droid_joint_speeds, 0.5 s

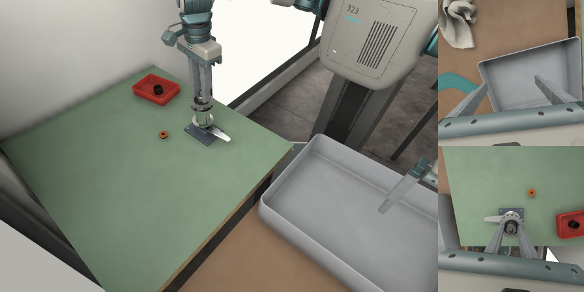R joints 104 44 -93 109 -78 93 -112, 566 -221 1005, 0 0 -100, -5 -100 0, 35. L joints 106 61 -92 110 -79 98 -130, 541 365 1022, 0 0 -100, 0 -100 0, 128. Torso joints 647. Base. Camera 927 256 1459, -44 -49 -75, -74 67 -1

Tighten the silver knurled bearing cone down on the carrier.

[-0.03, 0.00, 0.05, 0.00, -0.01, 0.04, -0.85, 1.00, 0.00, 0.00, 0.00, 0.00, 0.00, 0.00, 0.00, 0.00, -0.001, 0.000, 0.000, 0.000]
